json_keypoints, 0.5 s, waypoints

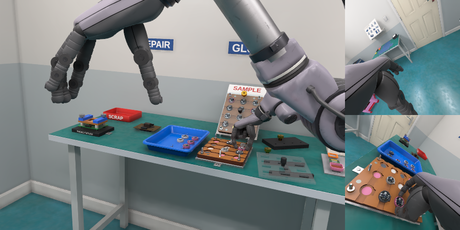R 266 -429 34, 0 0 -100, 85 -53 0, 15, tips 15 26 124, 22 67 125, 5 45 63, -12 42 57, -28 40 51. L 579 258 347, 0 0 -100, -100 0 0, 96, tips 15 12 123, 26 -105 124, 5 -106 125, -16 -106 122, -40 -102 103. Base. Camera 475 636 421, 6 -97 -25, -100 -7 4
{"right": {"points": [265.8, -429.4, 153.8, 251.4, -419.8, 33.8, 281.1, -438.4, 33.8], "thumb": [14.6, 25.7, 124.1], "index": [22.2, 66.9, 125.4], "middle": [5.0, 44.6, 63.2], "ring": [-11.7, 42.0, 56.8], "little": [-27.6, 39.6, 51.4]}, "left": {"points": [579.4, 258.4, 467.4, 521.4, 258.3, 347.4, 637.4, 258.3, 347.4], "thumb": [15.0, 12.0, 123.1], "index": [25.9, -105.4, 124.4], "middle": [5.0, -106.2, 125.3], "ring": [-16.1, -106.3, 121.7], "little": [-39.7, -102.0, 103.2]}, "base": [0.0, 0.0, 0.000]}

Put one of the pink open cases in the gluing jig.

{"right": {"points": [265.7, -429.6, 161.7, 247.1, -417.4, 41.7, 285.0, -441.2, 41.7], "thumb": [14.6, 20.0, 124.0], "index": [22.4, 73.7, 125.3], "middle": [5.0, 43.2, 73.3], "ring": [-11.5, 39.9, 65.9], "little": [-27.4, 37.8, 58.2]}, "left": {"points": [579.3, 258.5, 467.5, 521.3, 258.4, 347.5, 637.3, 258.4, 347.5]}, "base": [0.0, 0.2, 0.000]}
